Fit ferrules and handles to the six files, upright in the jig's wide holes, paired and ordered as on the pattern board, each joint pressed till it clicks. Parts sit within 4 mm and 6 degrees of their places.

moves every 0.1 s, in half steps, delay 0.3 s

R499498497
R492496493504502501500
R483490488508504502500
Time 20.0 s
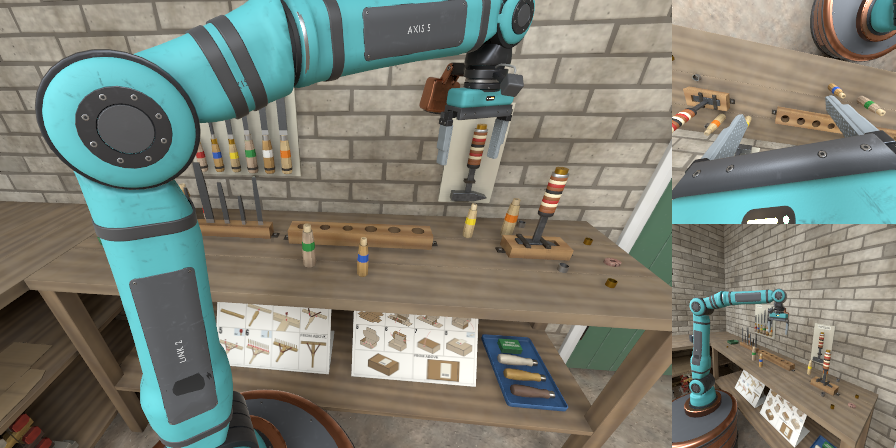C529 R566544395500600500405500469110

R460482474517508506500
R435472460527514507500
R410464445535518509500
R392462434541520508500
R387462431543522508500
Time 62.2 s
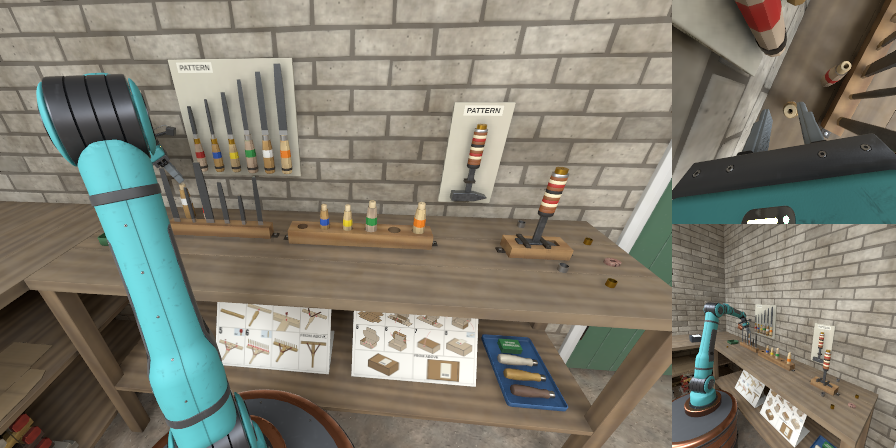C529 R367589491537590523553500415036

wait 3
R504498500
hold
hold
R508504495
R511512490
R512522488
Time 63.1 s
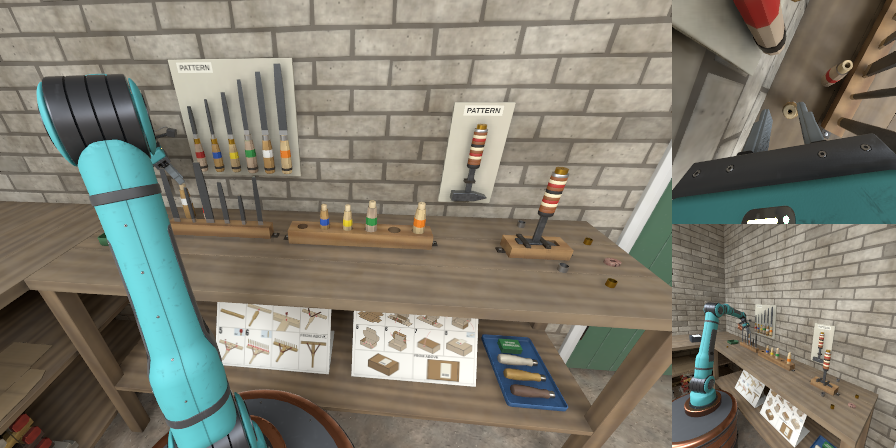C529 R367590491537590523553500415036

R510526492
R505522496
hold
hold
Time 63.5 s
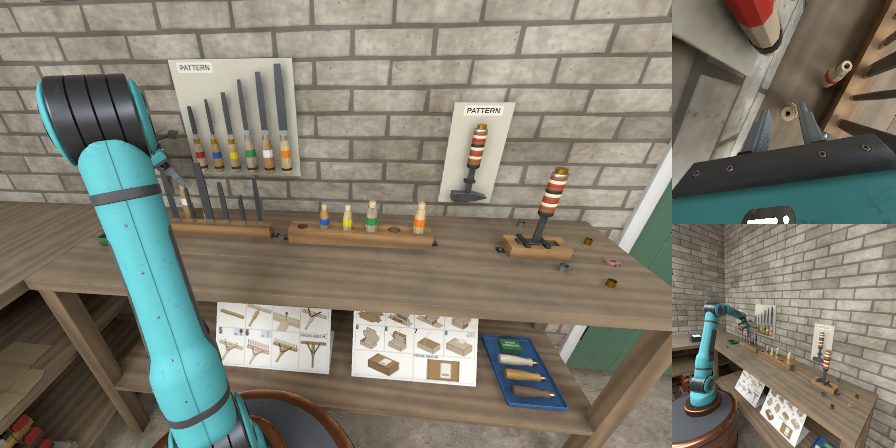C529 R368591490537590523553500415036

R501498498500500500464
hold
hold
hold
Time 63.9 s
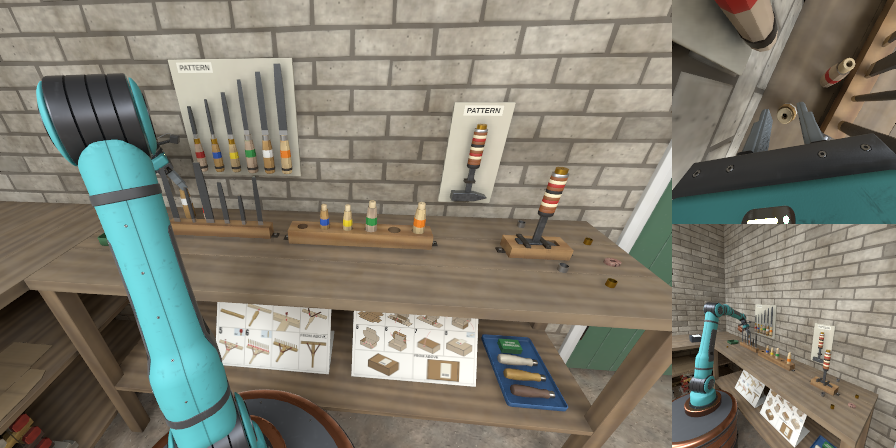C529 R369594490537590523553500415036

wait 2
R503484499
R503464499
R503430499
R501396498
R501370498
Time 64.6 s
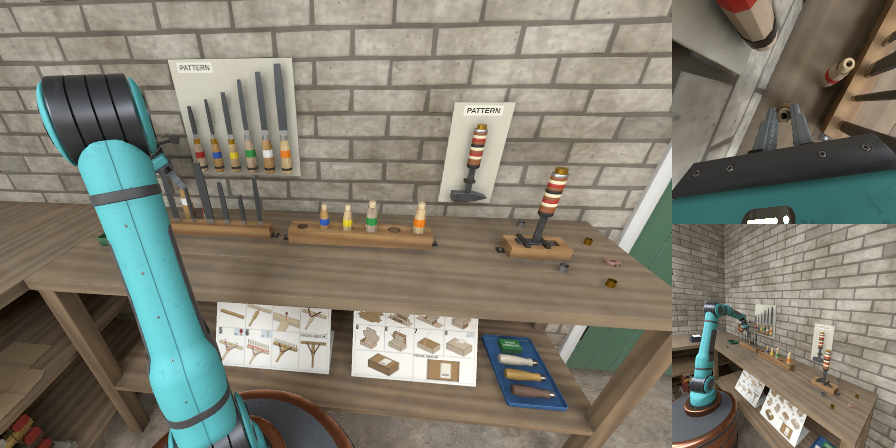C529 R369594490537590523553500415018

R502354497
R507346497
R515344495
R537352490
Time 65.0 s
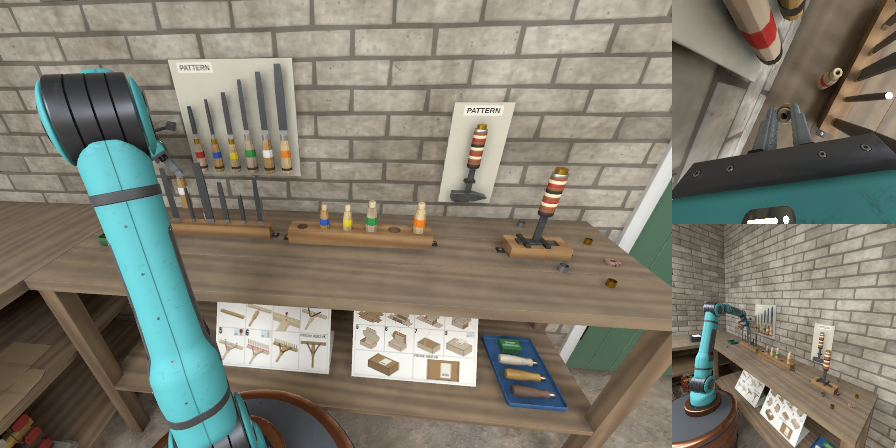C529 R369582490537590523553500415018

R562364484
R593390475
R617416467
R636450462
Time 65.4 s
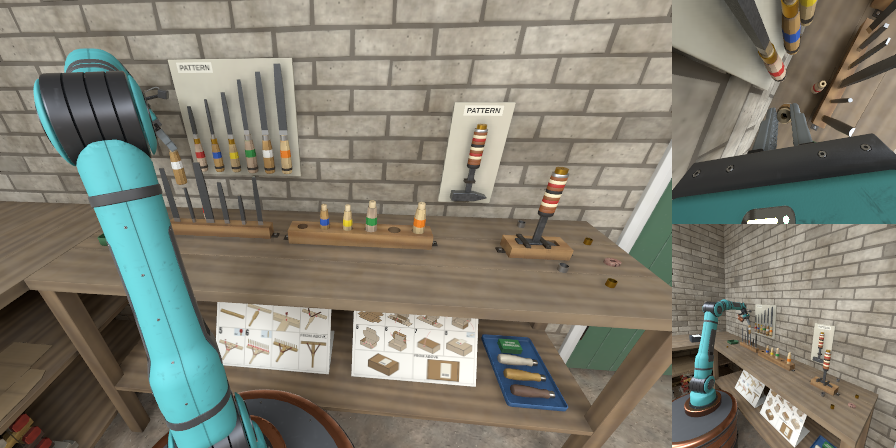C529 R370559490537590523553500415018

R645474460
R650494459
R650502459
R650506459
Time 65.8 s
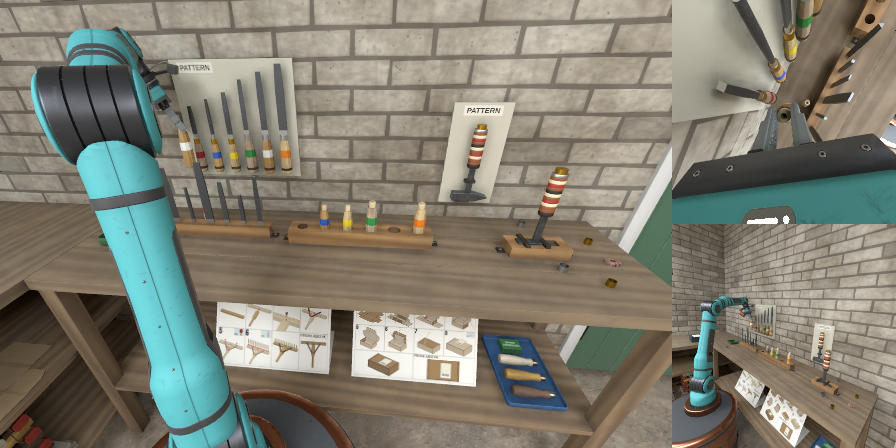C529 R383545487537590523553500415018

R650506459
R650506459
R651506457
R651506457
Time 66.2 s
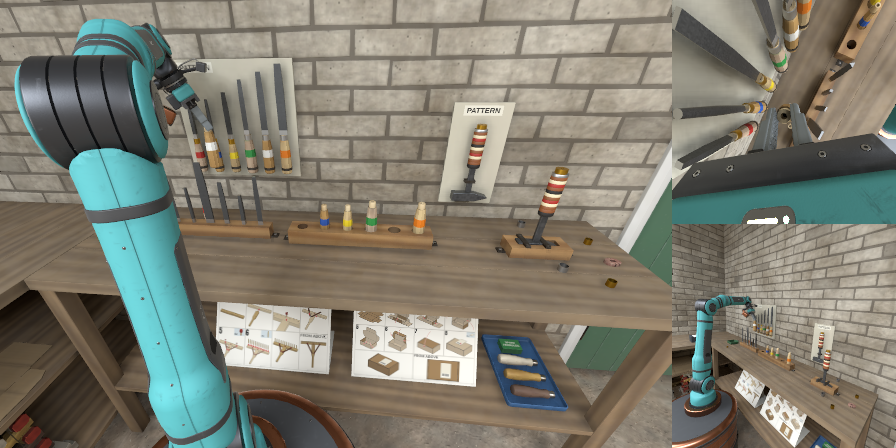C529 R408544480537590523553500415018

R651506457
R650506459
R649506458
R649506458
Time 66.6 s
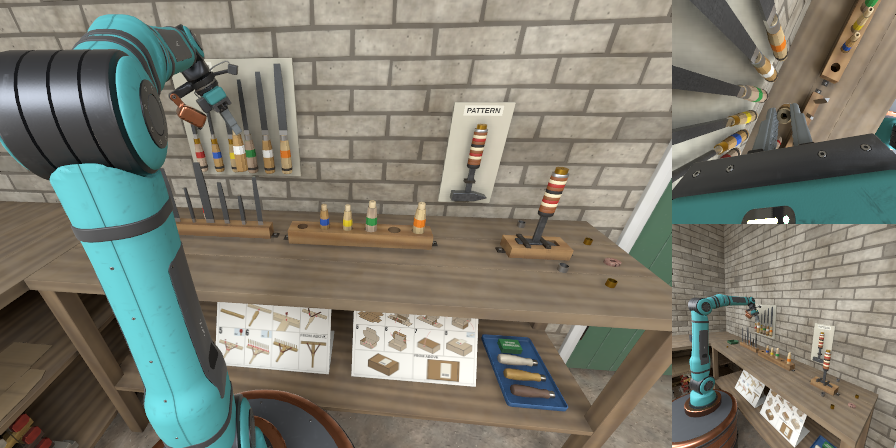C529 R431546474537590523553500415018

R650506456
R651506458
R650506459
R650506459
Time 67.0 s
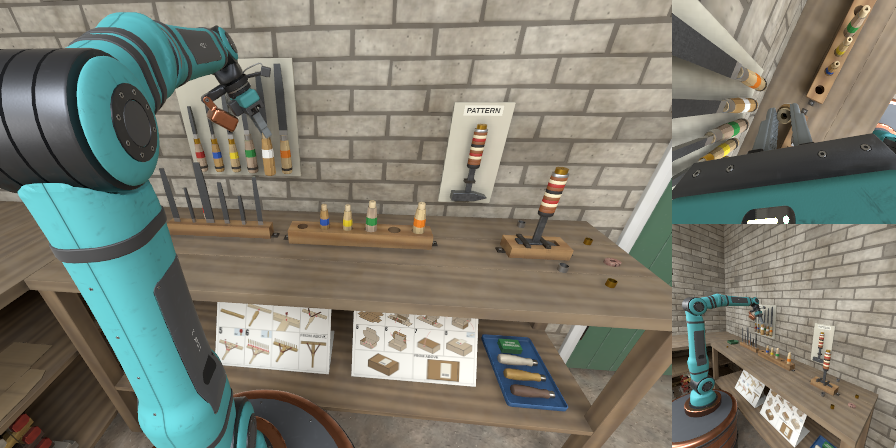C529 R451547469537590523553500415018

R650506459
R650506459
R651506458
R651506458
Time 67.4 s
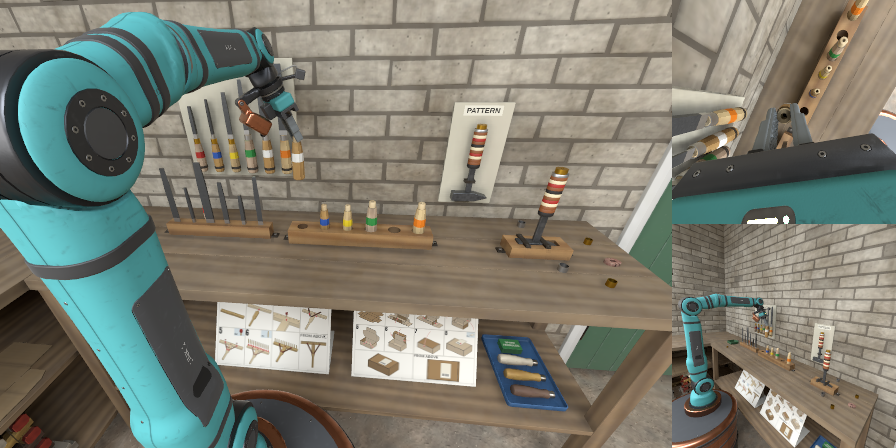C529 R476549462537590523553500415018

R650506459
R650506459
R650508459
R649518458
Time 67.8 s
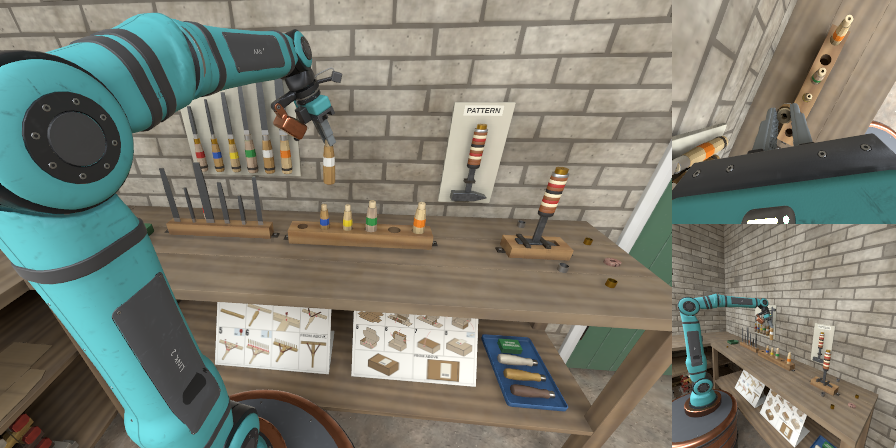C529 R499550456536590523553500415018

R645532461
R631558464
R615584470
R586606476
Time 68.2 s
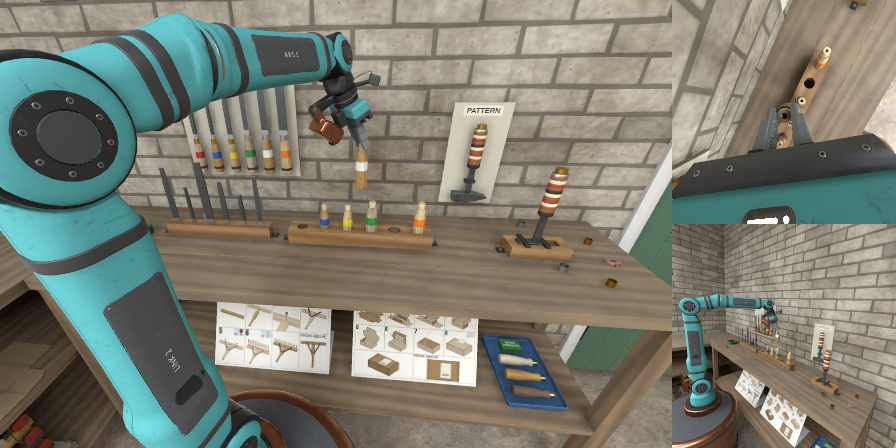C529 R519552451536590523553500415018

R560616483
R535602489
R516578493
R506546494
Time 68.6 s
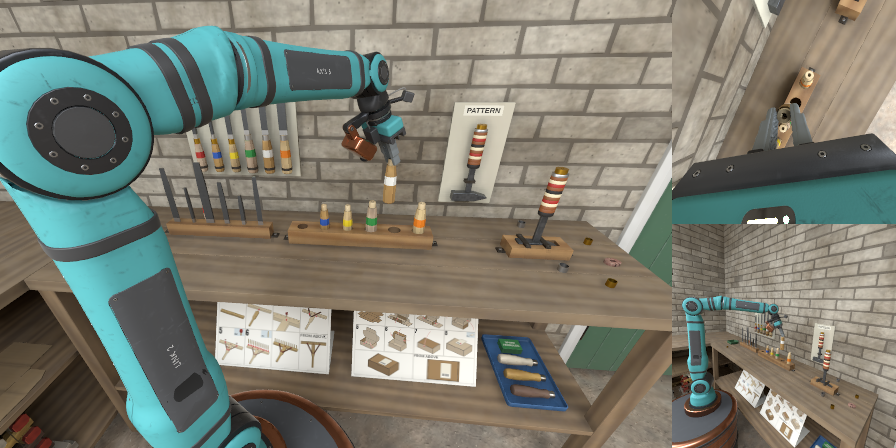C529 R540563446537590523553500415018

hold
hold
hold
hold
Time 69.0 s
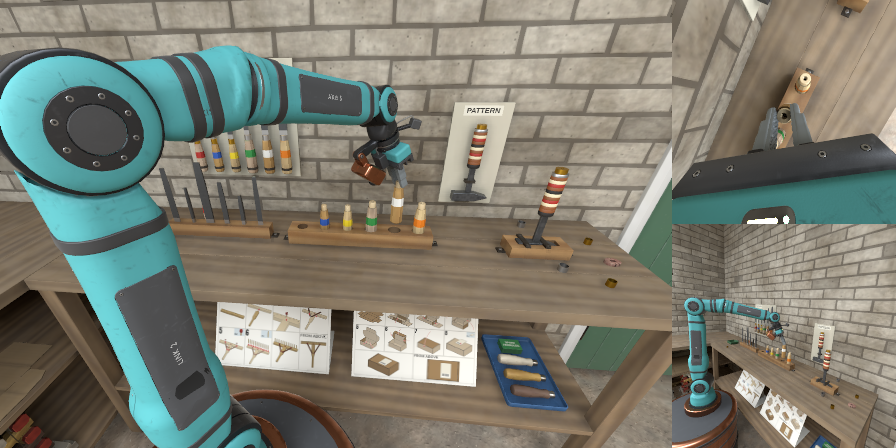C529 R545577444537590523553500415018

hold
hold
R497496498
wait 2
R495508497
R495518497
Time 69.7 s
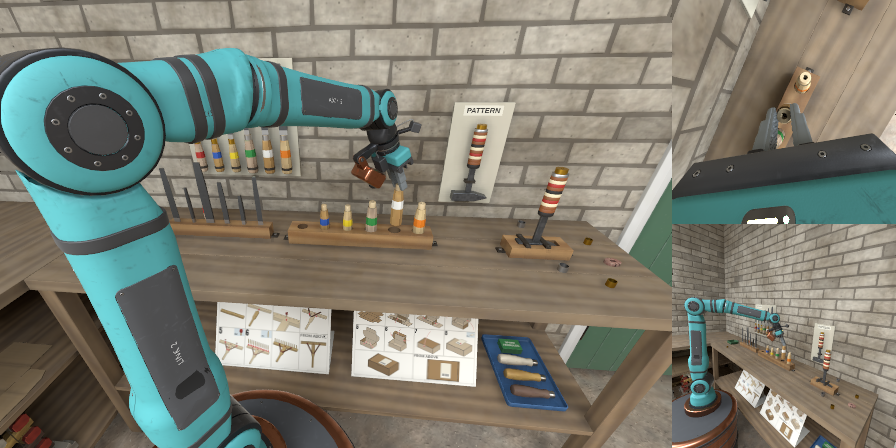C529 R545578444537590523553500415018

R495530497
R495538497
R498546496
R498550496
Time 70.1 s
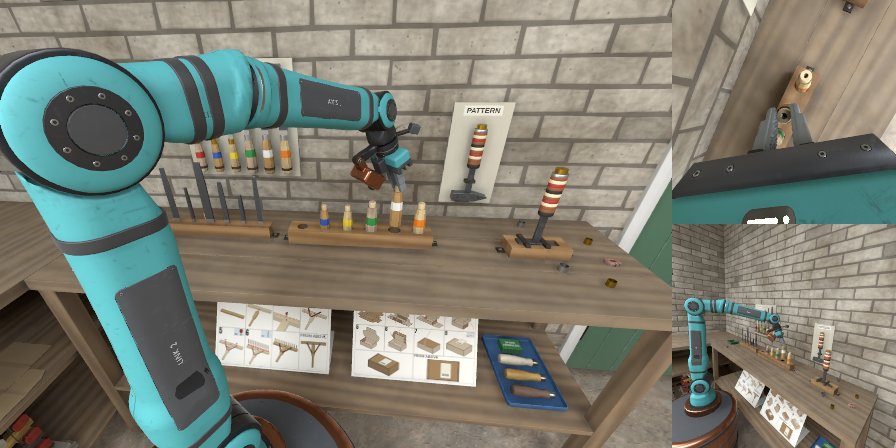C529 R544580444537590523553500415018

R499548497
R499540497
R499528497
R498516496500500500522
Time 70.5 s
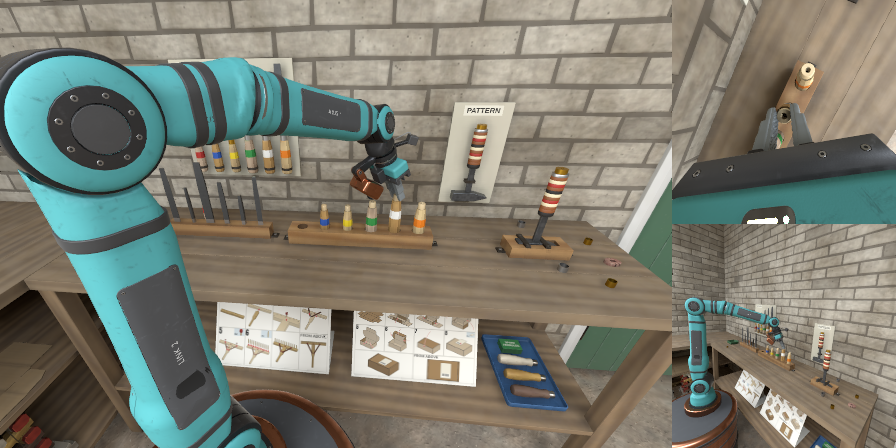C529 R544587444537590523553500415018

hold
hold
hold
hold
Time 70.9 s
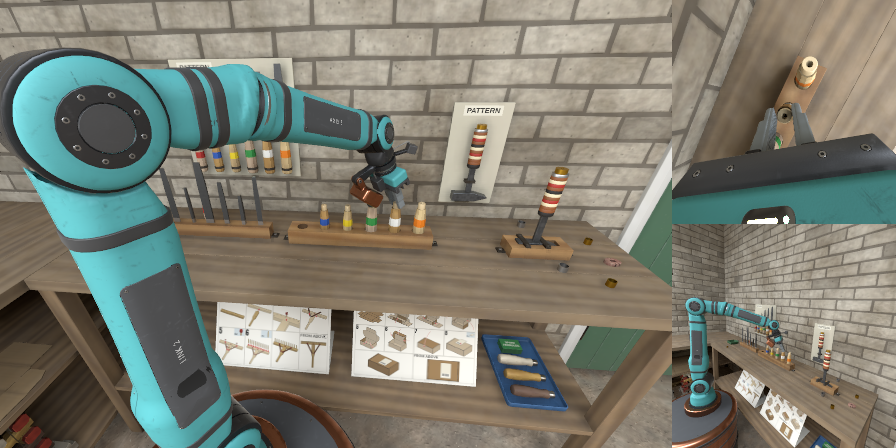C529 R544592444537590523553500415033

hold
hold
hold
hold
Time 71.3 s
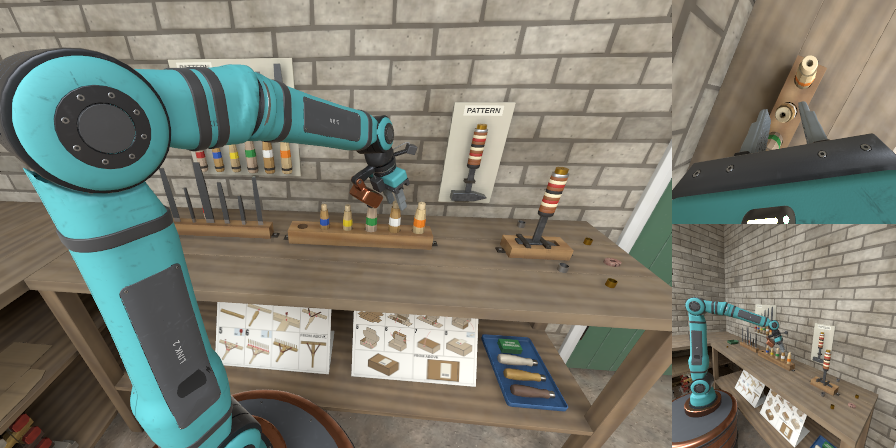C529 R544592444537590523553500415040

hold
hold
hold
hold
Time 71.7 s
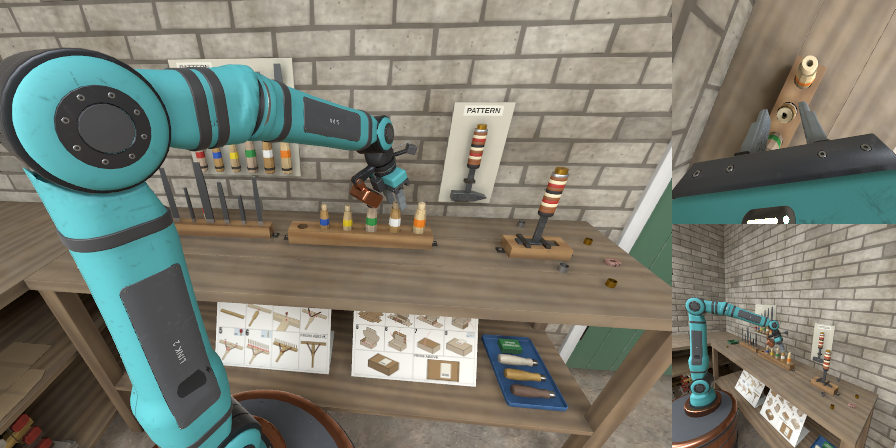C529 R544592444537590523553500415040

hold
R499482497
R502464497
R516434489500504500500
R536416480499508502500
R572436462496516507500
R604468448494524510500
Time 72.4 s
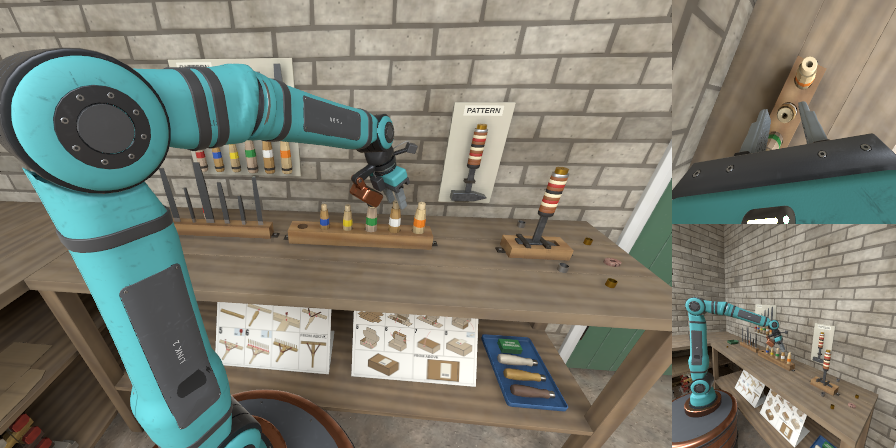C529 R544590444537590523553500415040

R627506437495530513500
R636524432494532515500
R637532429495532515500
R638532429494532515500
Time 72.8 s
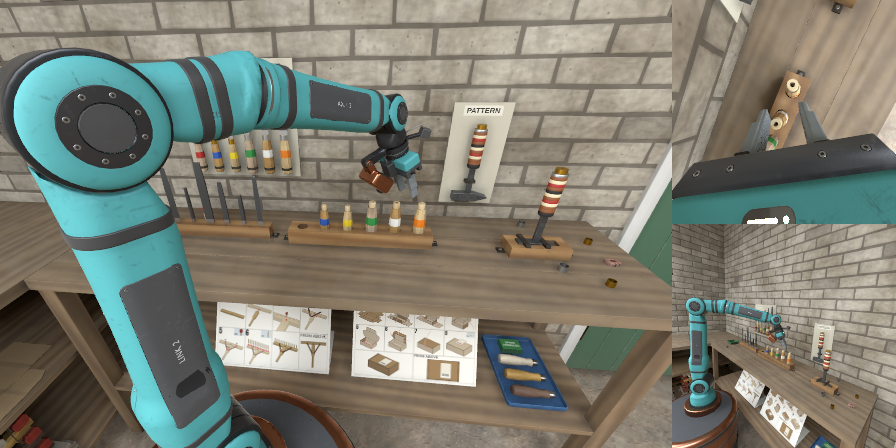C529 R552581440536591519547500412040

R639534429495532513500
R638534429496532513500
R638534428496532513500
R637534429497532514500
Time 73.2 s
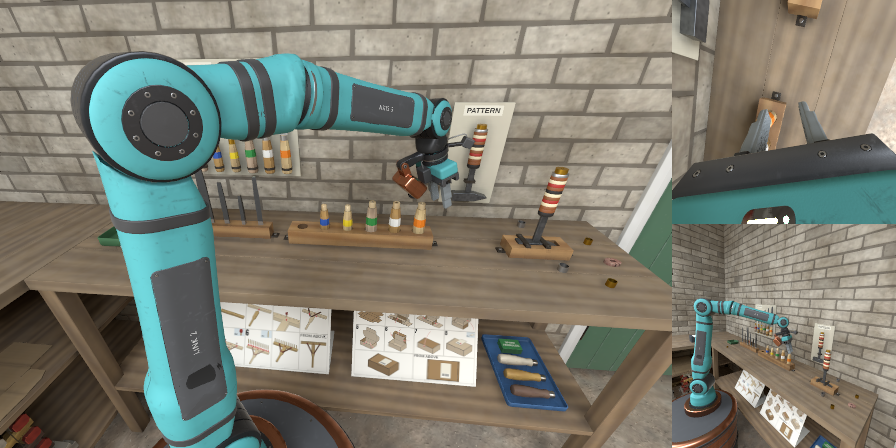C529 R573585430531595511532501405040

R637536430497532514500
R639536431498532514500
R637536432498532514500
R638534430499534516500
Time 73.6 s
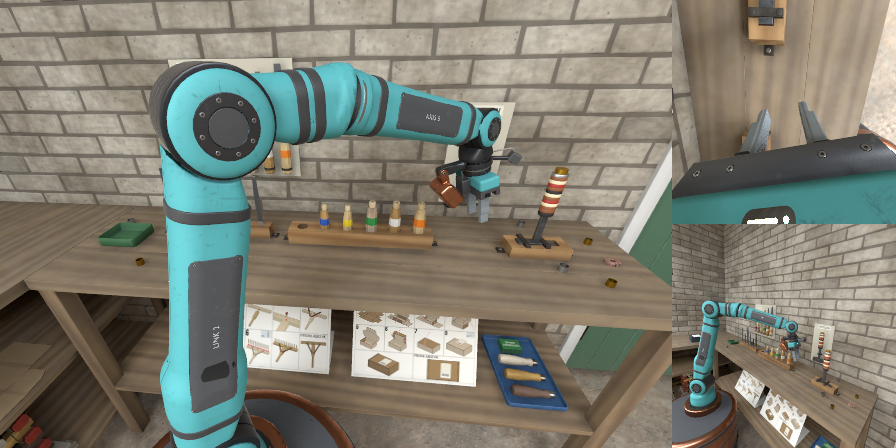C529 R594590420525597504516500401040

R636534431499534516500
R637534431500532516500
R638534432503532514500
R638534434503532514500
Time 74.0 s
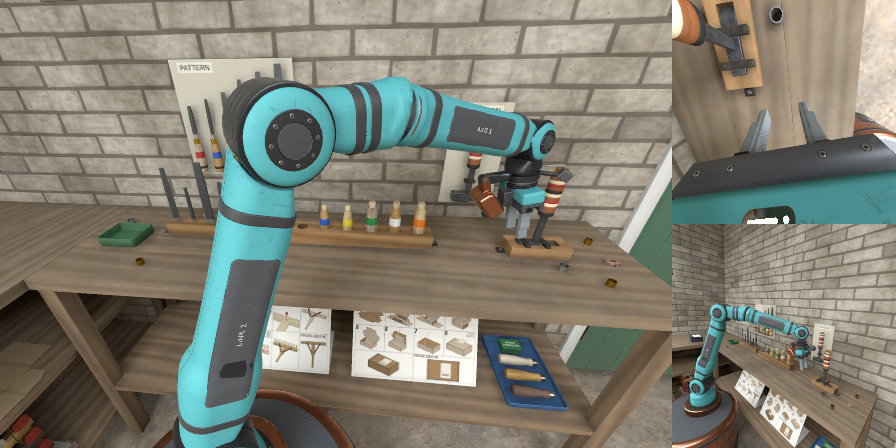C529 R613596411518598500501500400040

R638534434504532514500
R637536438503530514500
R635540453503526512500
R630540469503522510500
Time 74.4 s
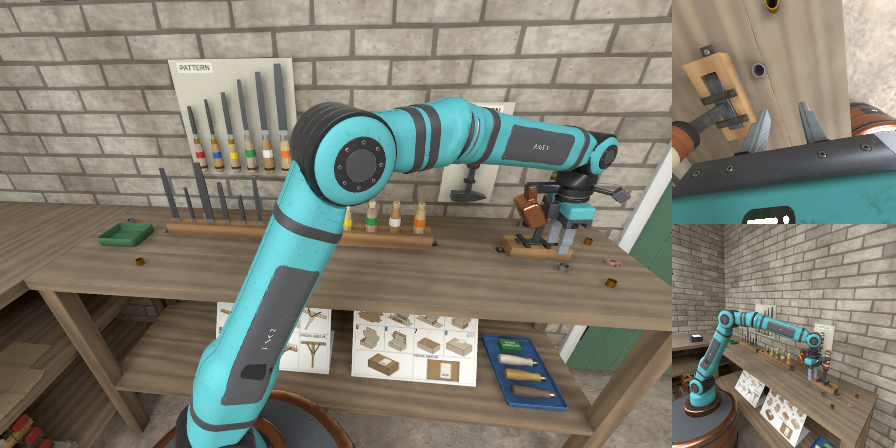C529 R634601401509600499484500401040

R607536488
R580528498
R546516502
hold
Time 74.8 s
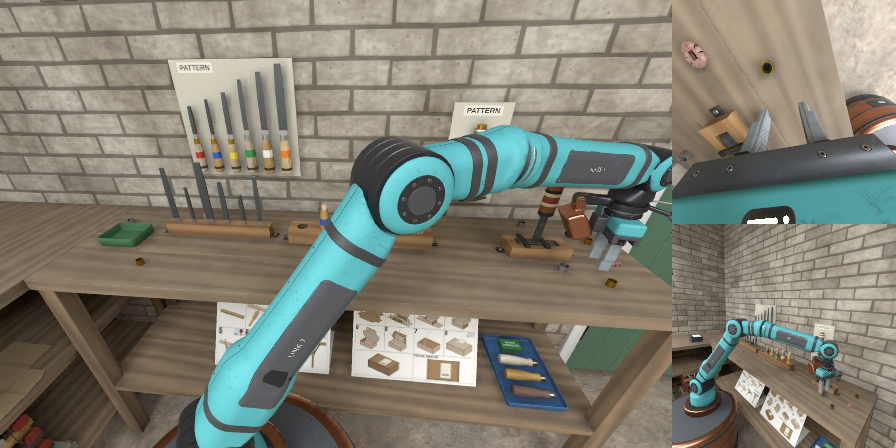C529 R657608392501600499468500405040

hold
hold
hold
R502510499
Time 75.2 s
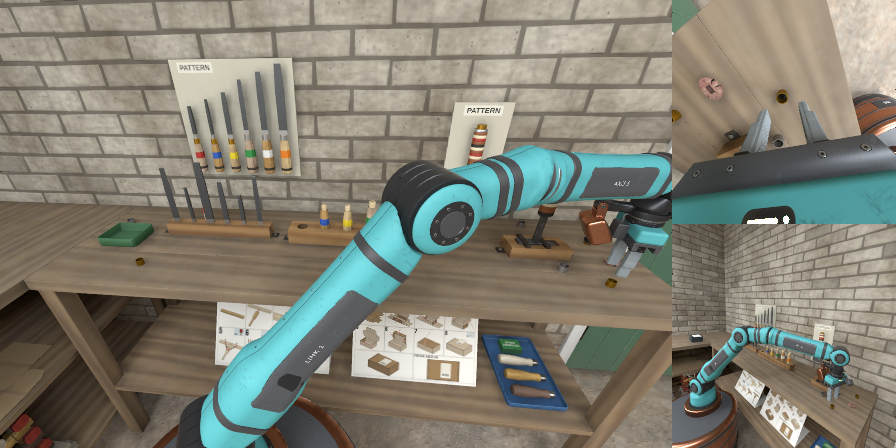C529 R667611392500600500465500407040

R506524498
R507542497
R507552495
R503552497
R501546497
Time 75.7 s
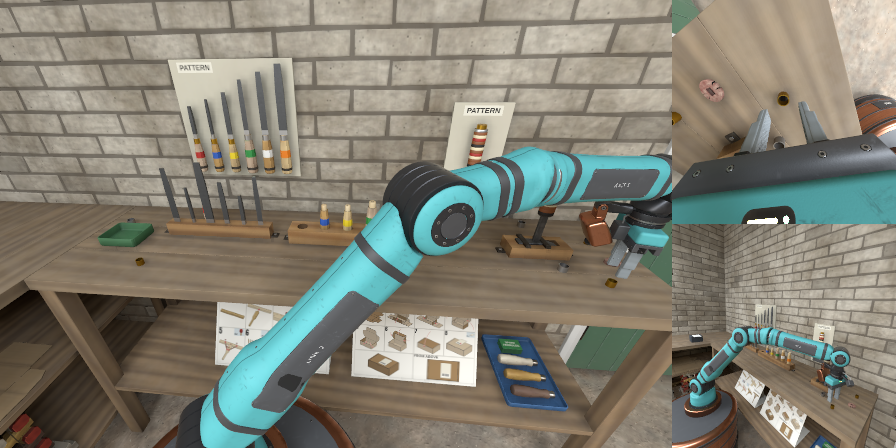C529 R668613392500600500465500406040

R499530498
hold
hold
R499498498500500500460
